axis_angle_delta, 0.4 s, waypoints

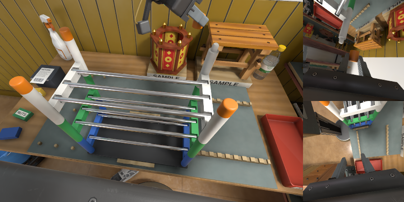R 362 -295 521, -13 13 -98, 99 8 -12, 44. L 519 -48 540, 41 -69 -60, 86 52 0, 27. Base. Head 9 54. Camera 122 11 716, 58 9 -81, 15 -99 0

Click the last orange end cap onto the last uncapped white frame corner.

right position: 0.0 0.0 0.0
left position: -2.8 -5.5 -1.3; rotation: -0.22 -0.14 -0.96 4.6; gripper: 0.0
base: 0.0 0.0 0.0
